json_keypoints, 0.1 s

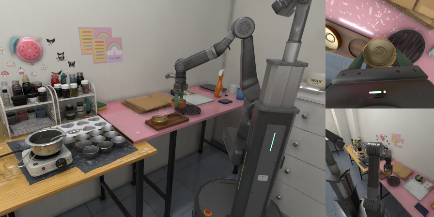R 161 432 875, 1 -1 -100, 96 -29 1, 91. Base. Camera -1077 441 1292, 93 7 -36, 9 -99 5
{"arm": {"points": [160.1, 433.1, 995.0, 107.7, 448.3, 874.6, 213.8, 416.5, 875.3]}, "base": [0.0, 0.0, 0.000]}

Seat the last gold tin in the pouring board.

{"arm": {"points": [106.8, 441.7, 993.5, 55.3, 454.5, 873.5, 158.3, 428.9, 873.5]}, "base": [0.1, 0.0, 0.000]}
